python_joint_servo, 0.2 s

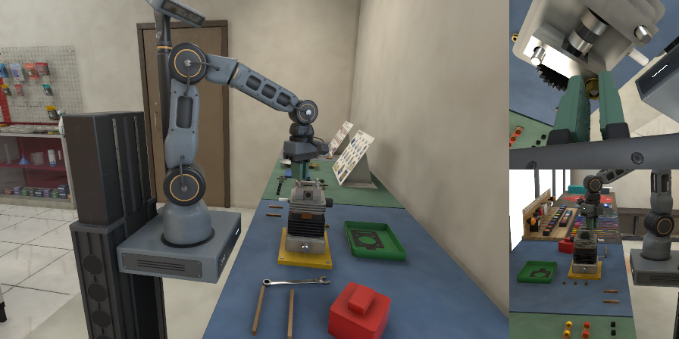R joints -21 -2 119 0 64 64, 379 120 232, 0 -1 -100, -68 -73 1, 12. Torso joints 520. Base. Camera 382 -715 456, -16 96 -25, 99 17 1
arm.servo_j([-0.363, -0.038, 2.072, -0.007, 1.112, 1.117])
arm.gripper.move(0.012)
torso.move(0.520)
base.move(0.000, 0.000, 0.000)

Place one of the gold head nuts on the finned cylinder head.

arm.servo_j([-0.364, -0.039, 2.073, -0.008, 1.107, 1.623])
arm.gripper.move(0.000)
